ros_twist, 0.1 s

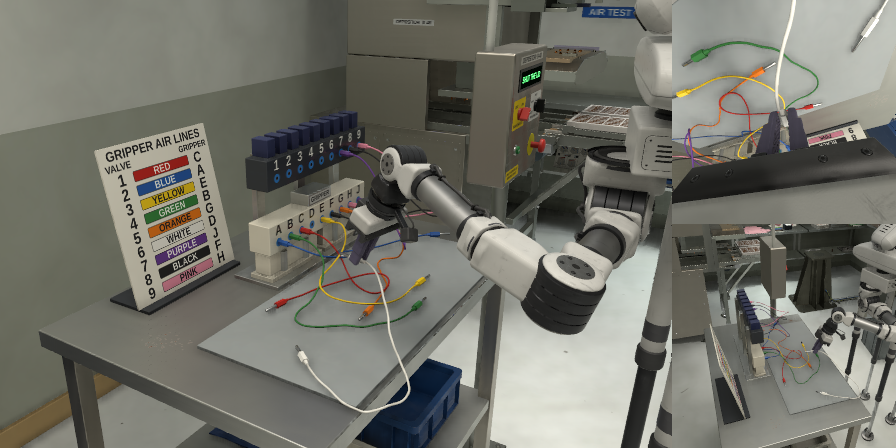R 693 106 155, 40 -17 -90, 40 92 1, 13. Base. Camera 346 1189 652, 32 -88 -35, -94 -34 0

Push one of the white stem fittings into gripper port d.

twist: {linear: {x: -0.016, y: -0.278, z: -0.004}, angular: {x: -0.03, y: 0.02, z: 0.24}}
gripper: {position: 0.000}
cmd_vel: {linear: {x: 0.000, y: 0.000}, angular: {z: 0.00}}
